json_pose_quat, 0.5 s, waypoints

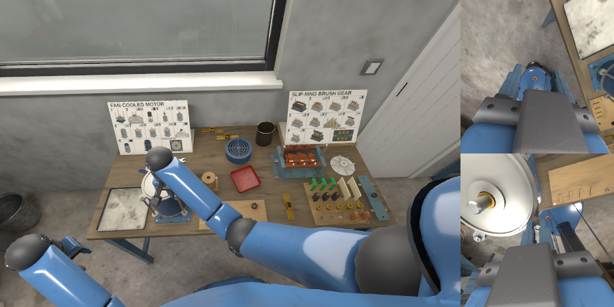R 477 110 260, 1 1 -100, -23 -97 -1, 12. L 333 443 224, 13 12 -98, 67 -75 0, 58. Base. Head -13 53. Camera 103 -15 953, 59 -13 -80, -22 -98 0
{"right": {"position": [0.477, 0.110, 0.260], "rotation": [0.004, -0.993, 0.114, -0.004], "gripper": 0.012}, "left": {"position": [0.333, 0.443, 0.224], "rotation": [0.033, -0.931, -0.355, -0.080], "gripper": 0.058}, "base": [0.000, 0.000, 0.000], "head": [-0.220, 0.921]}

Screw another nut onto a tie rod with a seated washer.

{"right": {"position": [0.475, 0.108, 0.259], "rotation": [0.006, -0.791, 0.612, 0.003], "gripper": 0.000}, "left": {"position": [0.333, 0.442, 0.224]}, "head": [-0.218, 0.920]}
